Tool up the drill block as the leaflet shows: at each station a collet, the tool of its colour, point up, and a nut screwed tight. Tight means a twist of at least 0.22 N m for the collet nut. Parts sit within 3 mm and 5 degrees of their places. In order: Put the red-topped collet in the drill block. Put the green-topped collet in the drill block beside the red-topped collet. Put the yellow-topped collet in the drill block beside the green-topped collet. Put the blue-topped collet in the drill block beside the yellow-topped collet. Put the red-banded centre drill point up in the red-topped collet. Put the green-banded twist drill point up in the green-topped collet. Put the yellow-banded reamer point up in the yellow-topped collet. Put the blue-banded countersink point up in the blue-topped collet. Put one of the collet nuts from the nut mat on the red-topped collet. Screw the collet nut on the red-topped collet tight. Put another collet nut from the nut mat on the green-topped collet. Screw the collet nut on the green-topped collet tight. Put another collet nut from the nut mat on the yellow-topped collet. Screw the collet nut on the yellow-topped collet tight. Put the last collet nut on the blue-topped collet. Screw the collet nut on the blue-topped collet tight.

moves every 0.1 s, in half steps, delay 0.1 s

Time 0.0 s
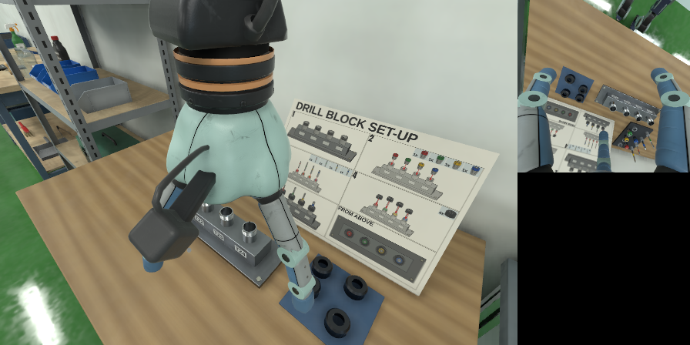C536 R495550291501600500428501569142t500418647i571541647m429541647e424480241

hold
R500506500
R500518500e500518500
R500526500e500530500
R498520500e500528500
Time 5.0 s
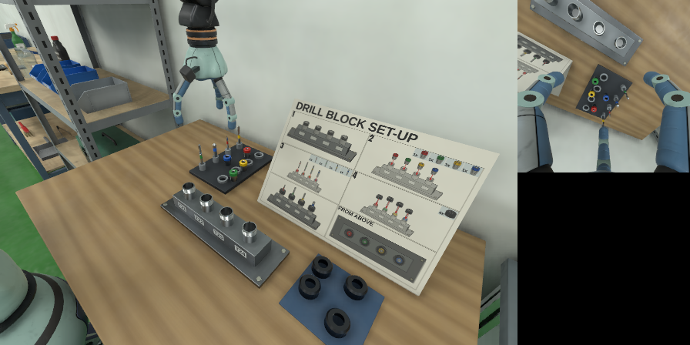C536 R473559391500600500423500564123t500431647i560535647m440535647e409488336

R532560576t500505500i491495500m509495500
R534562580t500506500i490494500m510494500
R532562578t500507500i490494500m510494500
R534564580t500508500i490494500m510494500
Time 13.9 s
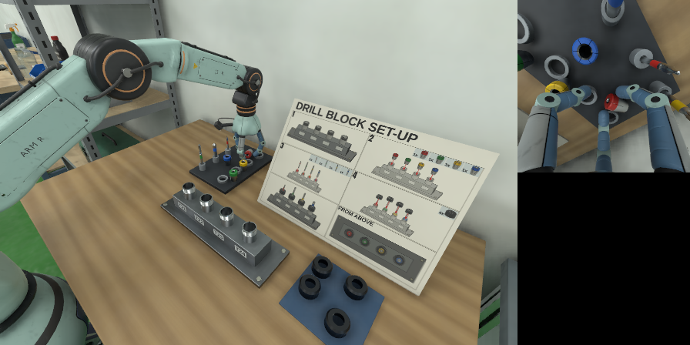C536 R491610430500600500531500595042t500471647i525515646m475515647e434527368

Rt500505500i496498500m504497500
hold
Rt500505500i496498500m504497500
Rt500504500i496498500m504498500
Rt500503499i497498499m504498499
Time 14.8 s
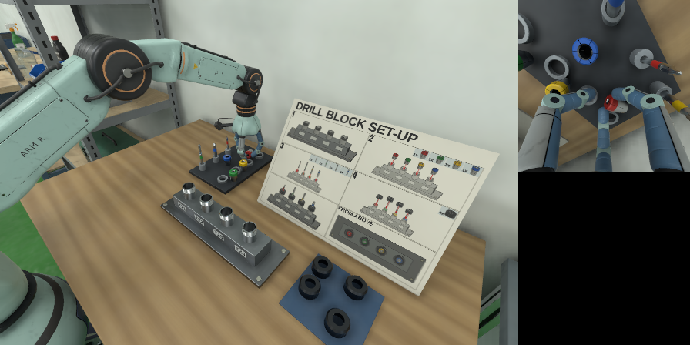C536 R491610430500600500531500595027t500479646i519511646m481510646e434527368

Rm503499499
hold
hold
R502496504
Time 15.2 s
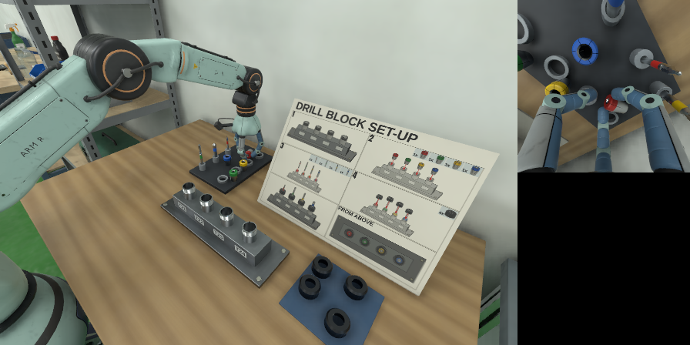C536 R491610430500600500531500595027t500479645i519511646m481510646e434527368

R502492508500498500500
R504490508500490500500
R508492508500480498500t500498501i500501501m499501501
R509492510500478498500
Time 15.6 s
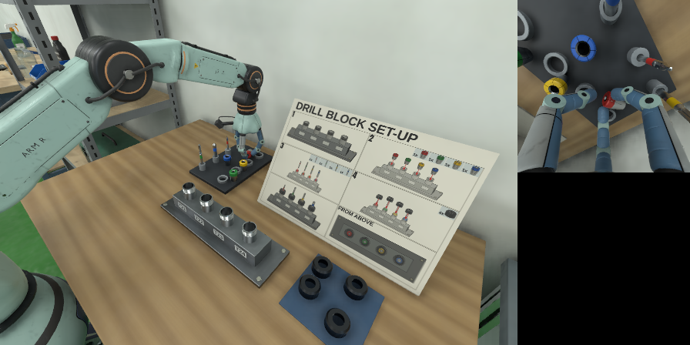C536 R491609431500600500526500597024t500479645i518510646m483510646e434528368

R507494512502478500500t500499501
R507494512502476500500
R507496512500476498500
R505498514500476498500
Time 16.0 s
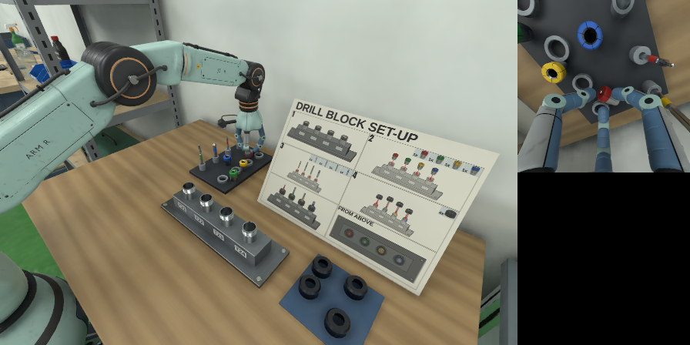C536 R493607433501600501508499600027t500478647i519511647m481511647e435531370

R503498514502478500500
R503498514502478500500
R503500514502478498500
R501502514500478498500
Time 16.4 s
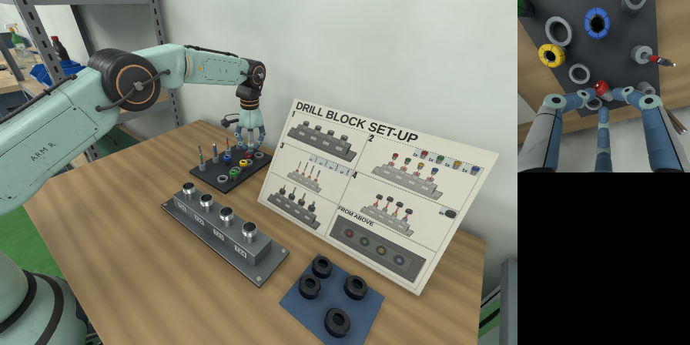C536 R494607436502600501491499600027t500478647i519511647m481511647e435534371

R499502512500476500500
R499504514502476500500
R497506512502478498500t500495500i505503500m495503500
Rt500492500i506503500m494504500
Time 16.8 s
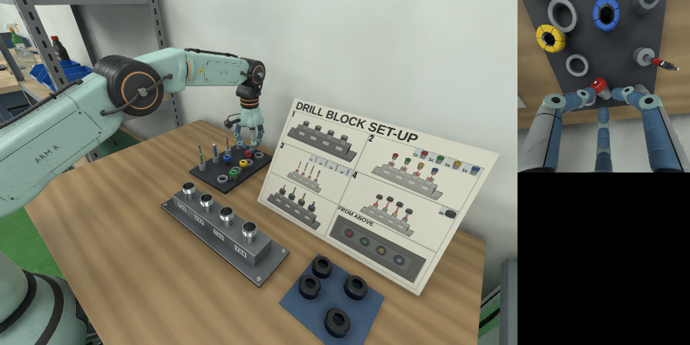C536 R494607439502600502474498596028t500477647i519511647m481511647e435537372

R498504504500496500500t500492499
hold
Rt500499500
Rt500502501
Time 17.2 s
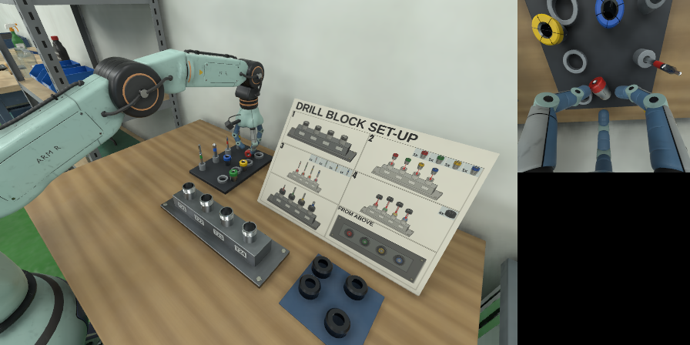C536 R493608440502600502470499595043t500469646i525514647m475514647e435537373

hold
Rt500502500
hold
R500498500
R500494500
